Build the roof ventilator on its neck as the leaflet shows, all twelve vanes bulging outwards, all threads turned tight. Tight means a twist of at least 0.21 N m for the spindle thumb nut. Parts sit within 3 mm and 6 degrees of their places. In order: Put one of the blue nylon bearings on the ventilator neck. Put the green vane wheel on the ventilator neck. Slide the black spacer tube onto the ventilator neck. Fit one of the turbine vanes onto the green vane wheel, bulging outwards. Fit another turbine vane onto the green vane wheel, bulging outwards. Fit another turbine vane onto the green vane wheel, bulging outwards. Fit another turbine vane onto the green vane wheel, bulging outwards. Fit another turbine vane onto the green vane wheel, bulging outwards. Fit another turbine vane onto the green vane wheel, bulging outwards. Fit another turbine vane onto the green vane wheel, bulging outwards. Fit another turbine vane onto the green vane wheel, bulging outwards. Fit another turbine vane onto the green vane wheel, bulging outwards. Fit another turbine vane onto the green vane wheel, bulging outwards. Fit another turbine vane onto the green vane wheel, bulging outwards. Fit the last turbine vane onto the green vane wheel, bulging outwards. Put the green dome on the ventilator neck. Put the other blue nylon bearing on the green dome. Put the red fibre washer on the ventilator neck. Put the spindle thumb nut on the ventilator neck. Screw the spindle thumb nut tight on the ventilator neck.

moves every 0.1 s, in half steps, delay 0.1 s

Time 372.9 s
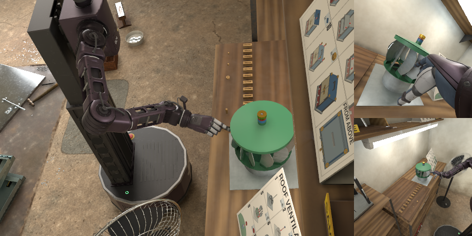C551 R487807472558581496572446456061t513489603i513588604m506537563r492534556l482532550e397747454

R496500501503502501500
R494500500504502500500
R490498502504502500500
R486498503504502499500
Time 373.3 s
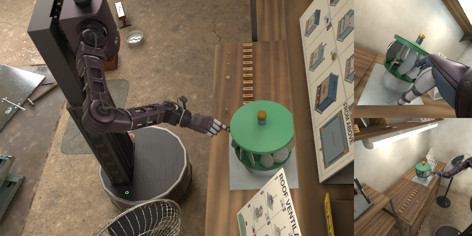C551 R487807472558582496572447455061t513489603i513588604m506537563r492534556l482532550e397747454

R481498507500500500500
R486502518485492499500
R495504530468484500500
R507506534460480496500
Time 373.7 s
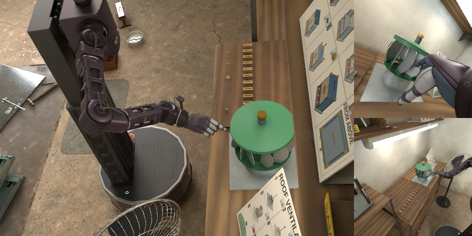C551 R484807473558581495572446456061t513489603i513588604m506537563r492534556l482532550e395747453

R515506533460480496500
R518506530464482497500e529514508
R521504526467484498500
R525502520471488496500
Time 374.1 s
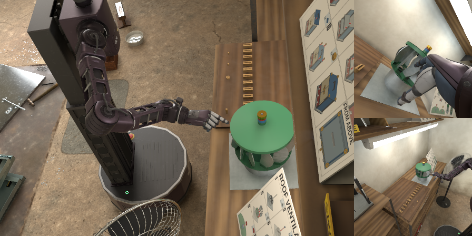C551 R486808478561578483575437481061t513489603i513588604m506537563r492534556l482532550e399750455

R525502516475490497500
R525502510484494498500
R520500501489498500500
R516500498494498500500
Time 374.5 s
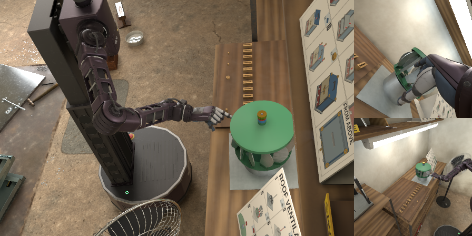C551 R491808481564573474575434497061t513489603i513588604m506537563r492534556l482532550e404752456

R514498497496498500500
R512498498496498500500
R510498498
R506500500
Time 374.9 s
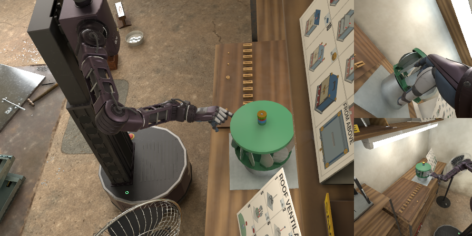C551 R494808480564572472575433500061t513489603i513588604m506537563r492534556l482532550e406753457

hold
hold
hold
hold
